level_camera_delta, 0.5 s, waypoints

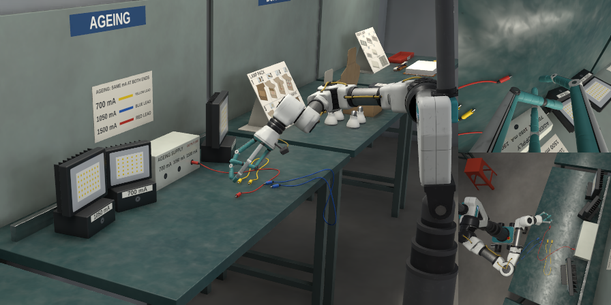R 31 728 2020, -59 77 -22, -73 -63 -27, 46, tips 0 53 154, 15 9 199, -16 9 200. Base. Camera 811, 0 30 95, 100 -1 0

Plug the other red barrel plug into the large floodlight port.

R526513581501424499500t500500501i500500500m499500499 B500500500
